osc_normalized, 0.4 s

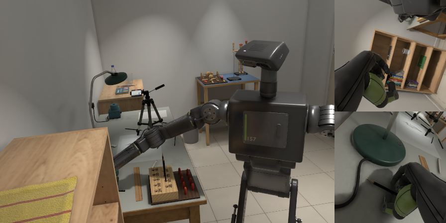R 211 -745 -1, 0 -18 -98, -96 -29 5, 10, tips 18 29 106, 17 65 108, 7 44 74, -10 40 66, -22 39 60. L 213 345 410, 57 -23 -79, 1 96 -28, 9, tips 18 -29 106, 18 -64 108, 7 -44 74, -10 -40 66, -21 -39 60. Base. Camera 1097 100 837, -84 -43 -34, -43 90 -8

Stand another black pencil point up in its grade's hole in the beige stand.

[-0.013, -0.004, -0.035, 0.000, 0.000, 0.000, 0.78, 0.000, 0.000, 0.000, 0.000, 0.000, 0.000, 0.000, 0.000, 0.000, 0.000, 0.000, 0.000, 0.000, 0.000, 0.000, 0.000, 0.000, 0.000, 0.000, 0.000, 0.000, 0.80, 0.000, 0.000, 0.000, 0.000, 0.000, 0.000, 0.000, 0.000, 0.000, 0.000, 0.000, 0.000, 0.000, 0.000, 0.000, 0.000, 0.000, 0.000]
